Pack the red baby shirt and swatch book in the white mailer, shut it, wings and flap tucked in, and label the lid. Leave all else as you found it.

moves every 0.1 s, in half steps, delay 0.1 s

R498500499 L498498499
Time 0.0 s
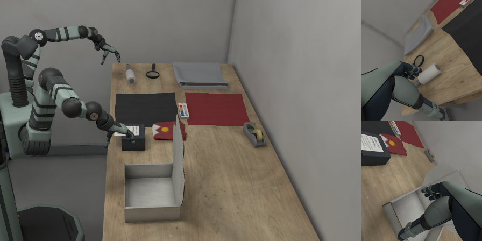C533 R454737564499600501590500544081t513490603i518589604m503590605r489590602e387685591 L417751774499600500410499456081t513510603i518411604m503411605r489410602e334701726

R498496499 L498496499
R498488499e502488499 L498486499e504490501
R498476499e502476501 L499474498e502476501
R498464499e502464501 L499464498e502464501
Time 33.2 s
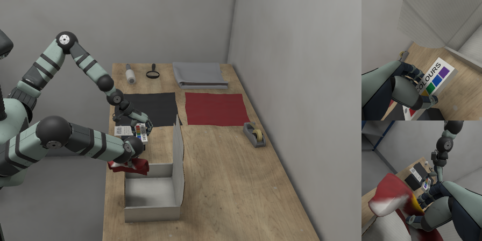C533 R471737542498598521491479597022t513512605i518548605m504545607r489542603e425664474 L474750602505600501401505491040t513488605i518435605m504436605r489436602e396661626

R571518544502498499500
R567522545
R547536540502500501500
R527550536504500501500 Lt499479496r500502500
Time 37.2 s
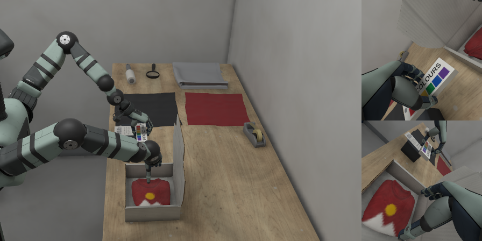C533 R487750535500600500522500598081t512489603i518586605m503589605r489590602e428668482 L474750602505600501401505491040t512488605i518435605m504436605r489436603e396661626

R495486439500538500500
R495486439502538499500e475468464
R495484439502538499500
R493484440500536500500
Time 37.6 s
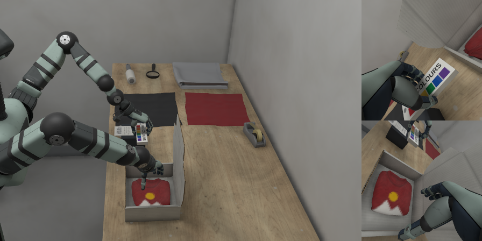C533 R487748524500600500545499589081t512489603i518586605m503589605r489590602e424662477 L474751602505600501401505491040t512488605i517435605m504436605r490436602e396661626

R493486440498536501500
R493486440500538500500i500503499
R495484439500538500500
R495486441500536500500
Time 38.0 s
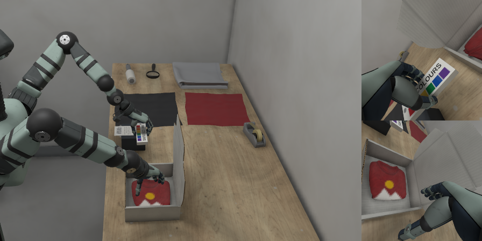C533 R485744509500600500570500571081t512489603i518587605m503589605r489590602e415654470 L474750602505600501401505491040t512488605i517435605m504436605r490436602e396661626

R494488452500530500500
R496492464500522500500
R497494482
hold
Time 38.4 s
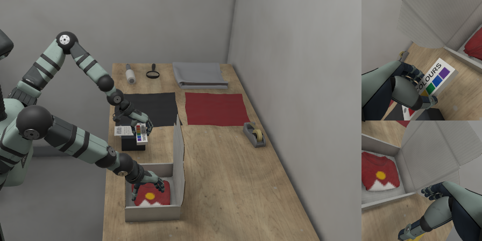C533 R485743502500600500581500559081t512489603i518588605m503589605r489590602e412651468 L474750602505600501401505491040t512488605i517435605m504436605r490436602e396661626

R498498499500500500500
hold
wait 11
Lt500479495i500511498r500502500
hold
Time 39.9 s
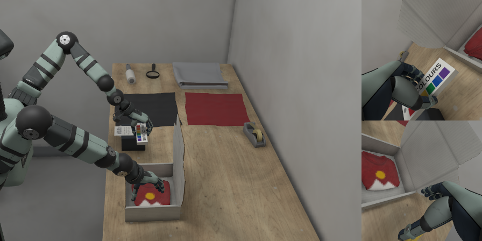C533 R485743502500600500581500559081t512489603i518588605m503589605r489590602e412651468 L474750602505600501401505491040t512488605i517435605m504436605r490436602e396661626

hold
hold
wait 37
Lt502479496i500510498m500508498
hold
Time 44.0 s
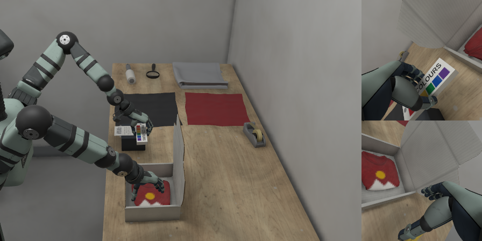C533 R485743502500600500581500559081t512489603i518588605m503589605r489590602e412651468 L474750602505600501401505491040t512488604i518435605m504436605r489435602e396661626

hold
hold
hold
hold
hold
hold
hold
hold
hold
hold
Lt500478496
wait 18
L502502479
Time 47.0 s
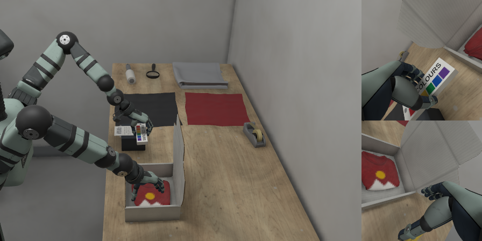C533 R485743502500600500581500559081t512489603i518588605m503589605r489590602e412651468 L474750602505600501401505491040t513488604i518435605m504436605r489436602e396661626

L509506454
L518508426
L525512405
L526514395499498498500
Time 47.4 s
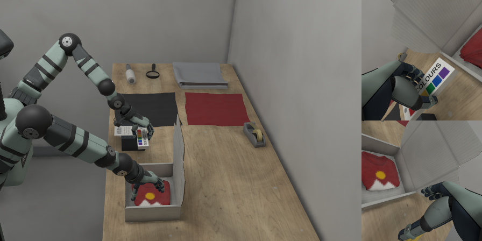C533 R485743502500600500581500559081t512489603i518588605m503589605r489590602e412651468 L476752593505600501401505491040t513488604i518435605m504436605r489436602e401661619

L526514395
L524514397
L524514397t499479496
L524514397501500498500
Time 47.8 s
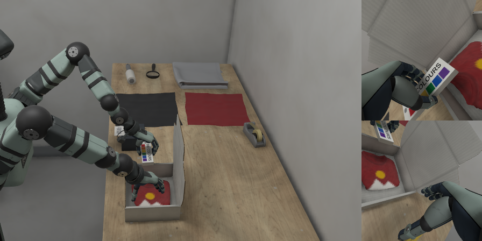C533 R485743502500600500581500559081t512489603i518588605m503589605r489590602e412651468 L483756568506600501401506490040t513488604i518435605m504436605r489436602e414664596

L525516401
L521526415499500498500
L515538437
L507556467
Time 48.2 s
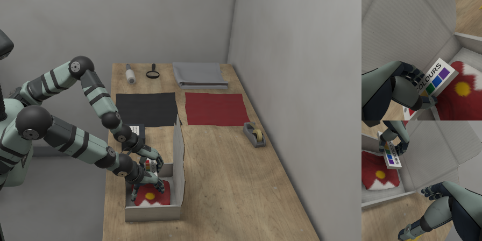C533 R485743501500600500581500559081t512489603i518588605m503589605r489590602e412651468 L488761548507600501401507490040t512488604i518435605m504436605r489435602e420671580

L502568491
L497570503e526554495
L497560503
L497546503t501478496r499502500
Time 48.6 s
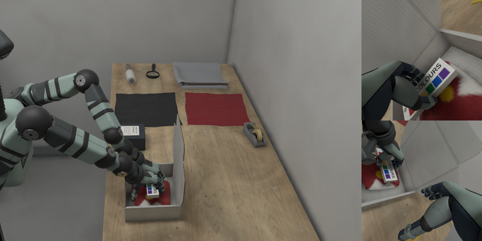C533 R485743501500600500581500559081t512489603i518588605m503589605r489590602e412651468 L489773546507600501401507490040t512488604i518435605m504436605r489435602e424679578

L498532501t501484497i500507499m500506498
L498518501t500494500i500502500m500502500r500501500
L498508501t500501500i500499500m500499500r501500500
L496504501r501499500
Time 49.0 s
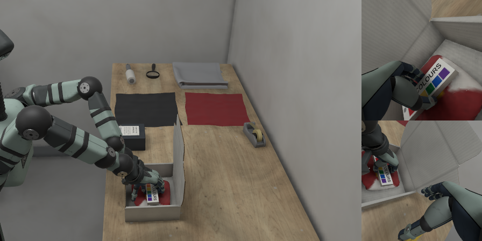C533 R485743501500600500581500559081t512489603i518588605m503589605r489590602e412651468 L489781546507600501401507490041t512488604i518435605m503435605r489435603e426684577

Li500499500m500499500r500499500
Lt500501500i500499500m500499500r500498500
Lt500503500i500497500m500497500r500497500
L496498501t500507500i500494500m500493500r500493500
L497492503t501511500i500492500m500491500r500491500
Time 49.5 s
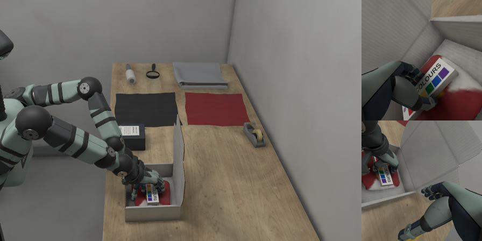C533 R485743501500600500581500559081t512489603i518588605m503589605r489590602e412651468 L489781546507600501401507490044t511490604i518433605m503433606r489433603e426685577

L497474503t501510500
L496450501t501503500r500496499
L496424501t500499500
L496404501
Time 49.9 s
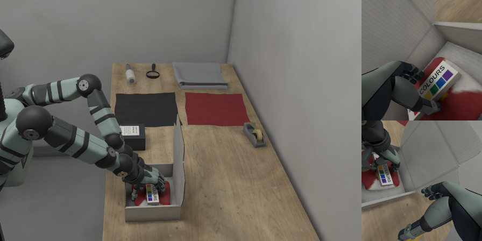C533 R485743502500600500581500559081t512489603i518588605m503589605r489590602e412651468 L489776546507600501401507490063t512500604i518425605m503424606r489424603e425681578

L498394501500500494500t500498500
R497498503 L497392503501502489500
R496498514505498494500 L497390503501506481500
R496498528509494489500 L497390503501508475500e461446524
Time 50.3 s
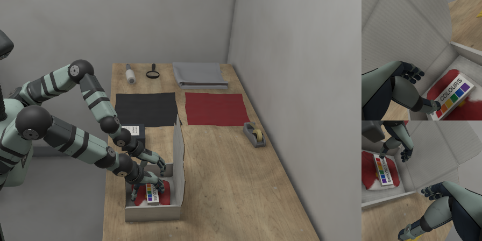C533 R485743502500600500581500559081t512489603i518588605m503589605r489590602e412651468 L489755546511599501401511491061t512498604i518425605m503424606r489424602e418667580

R496498545516490483500 L496392501500510473500
R496500557521488477500 L497394503500510473500
R495502562524486474500 L497392503502508472500
R494502564524486474500 L496396501502508472500
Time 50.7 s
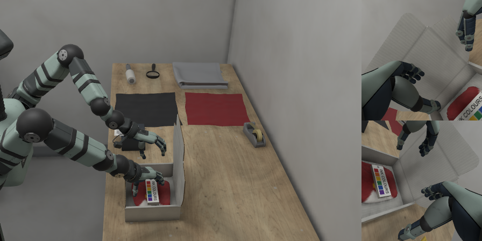C533 R485743512513598513575481563081t512489603i518588605m503589605r489590602e414654465 L489729546533595500405533498060t512497604i518425605m503424606r489424602e406653586

R493502562524486476500 L496410501502508477500
R496500564524486476500 L496432501499506484500
R498502563524486474500 L499462502499502490500
R495502562524486474500
